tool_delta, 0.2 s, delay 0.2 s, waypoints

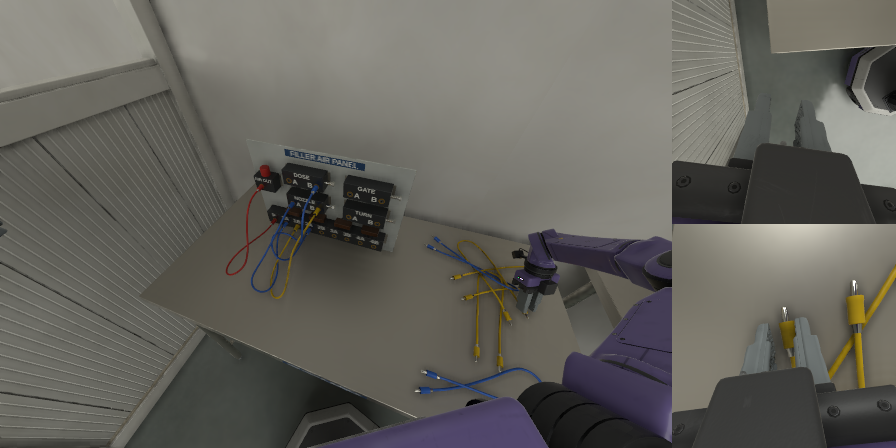R 580 666 297, 5 91 -41, -99 0 -13, 21. L -649 309 286, 15 96 23, 83 0 -56, 25. Base. Head -11 46. Camera 691, 0 72 70, 100 0 0

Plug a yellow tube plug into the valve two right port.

R495500502500501500500 L500500500501500500500 B500500501 E500500
